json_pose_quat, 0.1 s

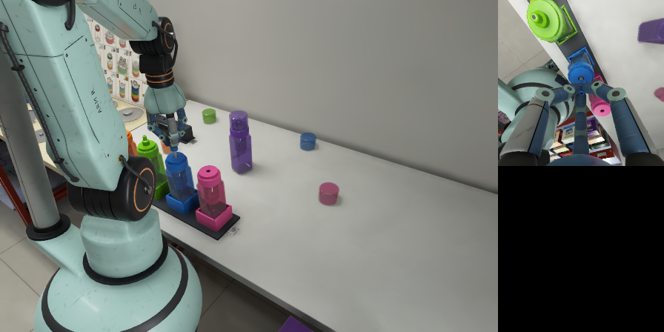R 198 91 216, -1 0 -100, 49 -87 -1, 5, tips 0 -10 146, 10 5 146, -8 5 146. Base. Camera -281 -507 671, 64 49 -59, 58 -81 -5
{"arm": {"position": [0.198, 0.091, 0.216], "rotation": [0.002, -0.967, -0.254, 0.004], "gripper": 0.005, "thumb": [0.000, -0.010, 0.146], "index": [0.010, 0.005, 0.146], "middle": [-0.008, 0.005, 0.146]}, "base": [0.000, 0.000, 0.000]}

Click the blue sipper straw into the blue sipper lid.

{"arm": {"position": [0.198, 0.091, 0.197], "rotation": [0.002, -0.967, -0.255, 0.002], "gripper": 0.000, "thumb": [0.000, 0.002, 0.140], "index": [-0.005, -0.004, 0.136], "middle": [0.007, -0.003, 0.136]}}
